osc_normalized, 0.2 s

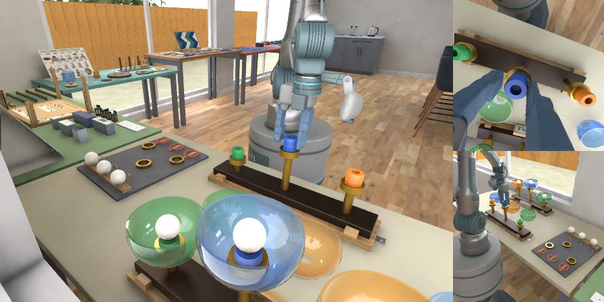R 266 330 194, 1 1 -100, -44 90 0, 46. Base. Camera 737 805 484, -43 -79 -44, -88 47 1

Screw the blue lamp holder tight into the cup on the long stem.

[-0.041, -0.033, 0.000, 0.000, -0.003, 0.643, -0.02, 0.000, 0.000, 0.000]
